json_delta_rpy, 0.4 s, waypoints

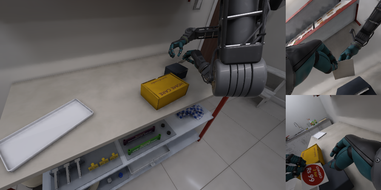R 303 -67 999, -56 64 -53, 75 66 1, 16, tips 15 31 124, 21 63 125, 4 62 125, -12 63 121. L 205 -33 1021, 84 -28 -47, -45 14 -88, 0, tips 15 -39 123, 20 -50 125, 4 -51 125, -12 -47 121. Base. Camera -122 704 1359, 51 -55 -66, -70 -71 5

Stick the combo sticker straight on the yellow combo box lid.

{"right": {"position": {"x": -0.2, "y": 0.0, "z": -0.2}, "index": {"index_x": -0.7, "index_y": 0.6, "index_z": 0.2}, "middle": {"middle_x": -0.2, "middle_y": -0.4, "middle_z": 0.2}, "ring": {"ring_x": 0.0, "ring_y": 0.1, "ring_z": 0.0}}, "left": {"position": {"x": 1.0, "y": -0.5, "z": 18.1}, "rotation": {"roll": -0.1, "pitch": -0.1, "yaw": 0.0}, "thumb": {"thumb_x": 1.8, "thumb_y": -10.8, "thumb_z": -3.8}, "index": {"index_x": -0.6, "index_y": 8.3, "index_z": -3.4}, "middle": {"middle_x": -0.2, "middle_y": 3.6, "middle_z": -2.2}, "ring": {"ring_x": 0.0, "ring_y": 0.1, "ring_z": 0.0}}, "base": {"forward": 0.0, "left": 0.2, "turn_left": 0.0}}
